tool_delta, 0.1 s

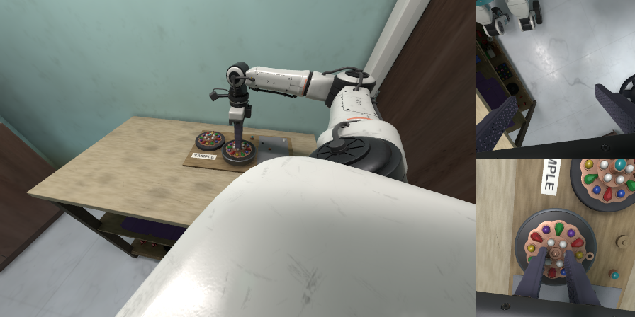R 3 401 530, 0 100 0, 16 0 99, 30. L -453 29 -183, 0 100 0, -49 0 -87, 128. Base. Head -61 43. Camera 485, 0 68 73, 100 0 0

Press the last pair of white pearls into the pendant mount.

R500500510500500499500 L500500500 B500500500
